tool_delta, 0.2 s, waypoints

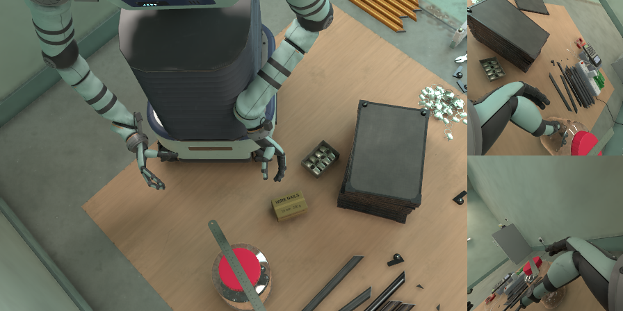R -315 1318 560, 94 12 -33, -33 -7 -94, 81, tips 13 -10 103, 18 89 104, 3 90 105. L -26 1317 528, -13 33 -94, -68 -72 -16, 34, tips 13 -16 104, 18 -62 105, 3 -63 105. Camera 1649, -9 91 41, 100 10 0

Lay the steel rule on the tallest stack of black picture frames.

R500500500 L466515514499494482499t500499500i500500500m500501500
